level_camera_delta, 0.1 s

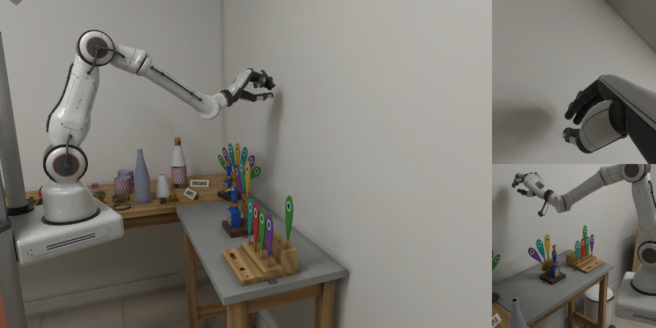R 94 21 1429, 92 20 33, 4 -90 43, 16, tips 21 48 176, 34 85 178, 9 85 178, -14 57 94, -30 55 85. Base. Camera 578, 0 23 97, 100 0 0

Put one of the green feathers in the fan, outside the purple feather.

R492517501497483509499t500500500m500499500r500500500l500500500
